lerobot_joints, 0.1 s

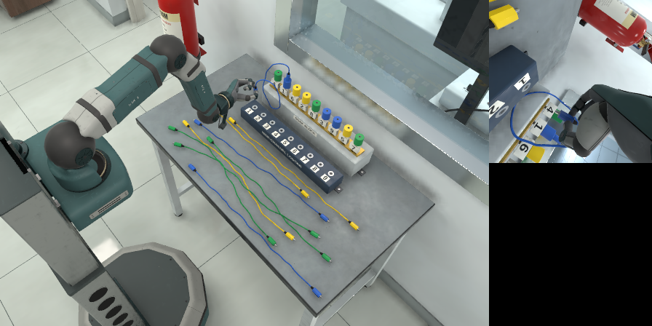R joints -8 75 92 -70 -83, 740 68 951, 86 -48 -17, 49 87 3, 3, tips 18 33 106, 18 58 109, 6 44 67. Torso joints 800. Base. Camera -37 -758 2125, 37 43 -82, 75 -66 -1
{"j1.pos": -8.4, "j2.pos": 74.7, "j3.pos": 92.4, "j4.pos": -70.2, "j5.pos": -82.9, "grip.pos": 3, "thumb_x.pos": 18.0, "thumb_y.pos": 33.5, "thumb_z.pos": 106.4, "index_x.pos": 18.1, "index_y.pos": 58.3, "index_z.pos": 108.8, "middle_x.pos": 6.5, "middle_y.pos": 44.3, "middle_z.pos": 66.8, "t1.pos": 800.5, "forward.pos": 0.0, "left.pos": 0.0, "turn_left.pos": 0.0}

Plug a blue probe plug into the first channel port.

{"j1.pos": -8.5, "j2.pos": 81.6, "j3.pos": 85.8, "j4.pos": -71.3, "j5.pos": -84.8, "grip.pos": 0, "thumb_x.pos": 18.0, "thumb_y.pos": 35.5, "thumb_z.pos": 105.4, "index_x.pos": 18.5, "index_y.pos": 54.6, "index_z.pos": 107.1, "middle_x.pos": 6.5, "middle_y.pos": 44.4, "middle_z.pos": 67.3, "t1.pos": 800.6, "forward.pos": 0.1, "left.pos": 0.0, "turn_left.pos": 0.0}
